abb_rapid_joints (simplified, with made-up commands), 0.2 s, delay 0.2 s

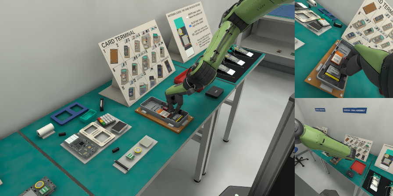R joints -39 45 112 -75 107, 223 -442 856, 0 3 -100, 19 -98 -3, 0, tips 12 35 125, 17 50 125, 7 44 73, -10 40 65. Torso joints 844. Base. Camera 797 67 1443, -53 -63 -57, -76 65 0
MoveAbsJ [-39.0,44.8,112.2,-74.9,107.5], v10, fine, tool0;
g_MoveTo 0.0;
Set_thumb [12.1,35.1,124.7];
Set_index [16.8,50.2,125.3];
Set_middle [6.6,43.9,72.6];
Set_ring [-9.8,40.4,64.6];
Set_torso [844.1];
Set_base [0.0,0.0,0.0];

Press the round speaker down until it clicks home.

MoveAbsJ [-39.6,45.1,112.5,-75.0,107.9], v30, fine, tool0;
Set_thumb [16.0,52.3,120.2];
Set_index [19.4,38.5,120.3];
Set_middle [6.6,43.9,68.4];
Set_ring [-9.8,40.4,60.4];
Set_torso [843.0];
